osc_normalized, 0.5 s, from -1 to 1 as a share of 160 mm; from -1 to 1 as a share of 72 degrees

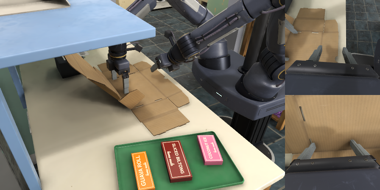R 591 -83 15, 1 0 -100, -8 100 0, 110. L 412 -67 57, 11 -70 -70, -99 -8 -7, 63. Base. Camera 830 718 542, -32 -75 -58, -92 40 -1

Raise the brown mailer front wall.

[-0.002, 0.000, -0.030, 0.000, 0.000, 0.000, -1.00, 0.060, -0.032, -0.160, 0.006, 0.003, -0.002, -0.15, 0.000, 0.000, 0.000]
